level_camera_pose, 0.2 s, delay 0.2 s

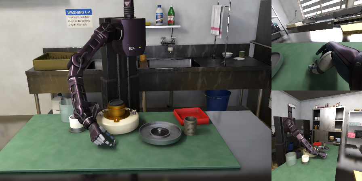R -121 562 969, 79 61 -6, -4 -5 -100, 30, tips 13 10 104, 13 68 105, 6 37 62, -8 34 55, -18 33 50. Base. Camera 601, -1 32 95, 100 2 0
R470641492579561494496495400030t500500500i500500500m500500500r500500500l500500500 B500500500

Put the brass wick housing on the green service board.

R469631495570571498503494400030m500500499l500500499
